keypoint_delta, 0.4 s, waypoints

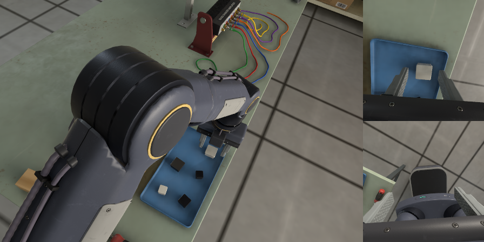R 151 267 -196, 0 100 0, 9 0 -100, 110. L 159 588 335, 0 100 0, 92 0 -39, 54. Camera 626, 10 81 57, 99 -12 0

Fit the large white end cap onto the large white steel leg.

R500500500500500500500500500 L500509498488500507514500497
